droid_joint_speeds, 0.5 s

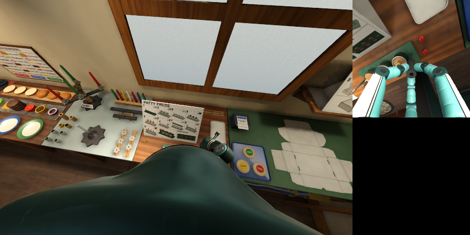R joints 44 -8 123 39 -100 118, 315 -131 150, 0 0 -100, -86 -51 -1, 16, tips 0 -14 152, 14 8 152, -16 9 151. Torso joints 828. Base. Camera 96 12 887, 50 9 -86, 17 -99 0

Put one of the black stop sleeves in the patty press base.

[0.00, -0.05, -0.23, -0.02, 0.22, -0.18, 0.99, 0.000, 0.000, 0.000, 0.000, 0.000, 0.000, 0.000, 0.000, 0.000, 0.000, 0.000, 0.000, 0.000]
